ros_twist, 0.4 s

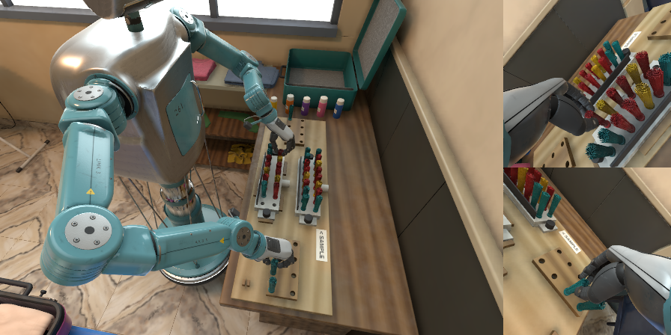R 460 -340 910, 0 0 -100, 98 22 0, 16, tips 16 29 125, 21 59 126, 4 59 126. L 433 80 925, 0 0 -100, -98 19 0, 13, tips 15 -32 124, 21 -59 125, 4 -59 125. Base. Camera 454 -644 1628, -12 66 -74, 98 17 -1

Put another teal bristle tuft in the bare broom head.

right_twist: {linear: {x: 0.000, y: 0.000, z: 0.000}, angular: {x: 0.00, y: 0.00, z: 0.00}}
right_gripper: {position: 0.000}
right_thumb: {thumb_x: 0.007, thumb_y: 0.048, thumb_z: -0.015}
right_index: {index_x: -0.002, index_y: -0.028, index_z: -0.010}
right_middle: {middle_x: 0.000, middle_y: -0.015, middle_z: -0.008}
left_twist: {linear: {x: 0.000, y: 0.000, z: -0.008}, angular: {x: 0.00, y: 0.00, z: 0.00}}
left_gripper: {position: 0.000}
left_thumb: {thumb_x: -0.004, thumb_y: 0.032, thumb_z: 0.012}
left_index: {index_x: 0.002, index_y: -0.021, index_z: 0.008}
left_middle: {middle_x: -0.002, middle_y: -0.008, middle_z: 0.003}
cmd_vel: {linear: {x: 0.000, y: 0.000}, angular: {z: 0.000}}
